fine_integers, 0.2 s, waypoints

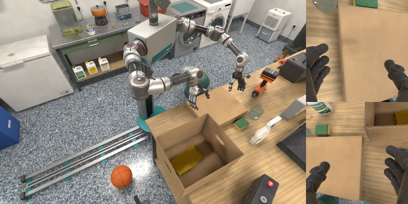R 586 -173 1184, 53 5 -85, -28 -93 -23, 99, tips 0 -59 145, 23 58 147, 0 58 147, -23 58 146. L 710 230 1053, 28 -47 -84, -52 -81 27, 100, tips 0 59 145, 23 -58 147, 0 -58 146, -23 -58 147. Base. Camera 786 -888 2015, -42 48 -77, 78 63 -3
58618,-17316,118383,-28371,5079,-7924,9932,0,-5921,14521,2303,5800,14671,0,5781,14658,-2303,5797,14643,70962,22966,105326,25956,-6678,5687,9965,0,5942,14484,2303,-5758,14660,0,-5793,14646,-2303,-5793,14693,0,0,0

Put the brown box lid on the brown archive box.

57878,-14566,113846,-28218,5011,-7884,9951,0,-5954,14487,2303,5755,14614,0,5766,14610,-2303,5827,14638,71003,22968,105273,25958,-6676,5681,10039,0,5994,14452,2303,-5792,14655,0,-5829,14640,-2303,-5849,14674,16,2,-1
